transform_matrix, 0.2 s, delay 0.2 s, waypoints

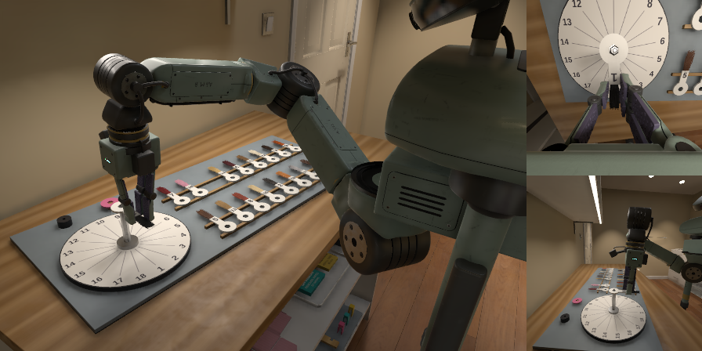R 632 161 126, 7 -3 -100, -17 -98 1, 17. Base. Camera 120 564 518, 46 -76 -45, -85 -53 3
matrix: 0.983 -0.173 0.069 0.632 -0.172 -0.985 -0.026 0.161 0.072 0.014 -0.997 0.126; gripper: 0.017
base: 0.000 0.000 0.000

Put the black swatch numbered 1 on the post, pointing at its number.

matrix: 0.983 -0.169 0.067 0.632 -0.167 -0.986 -0.026 0.161 0.071 0.014 -0.997 0.106; gripper: 0.012
